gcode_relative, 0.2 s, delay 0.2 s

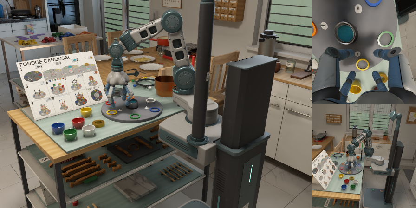R 435 209 94, 0 0 -100, -40 92 0, 79, tips 0 -49 157, 49 0 157, 0 49 158, -49 0 158. Base. Camera -762 990 673, 70 -60 -39, -65 -76 1

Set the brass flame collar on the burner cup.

G91 G1 X-11.7 Y46.2 Z-7.3 A-0.1 B0.2 C-3.5 S79.5
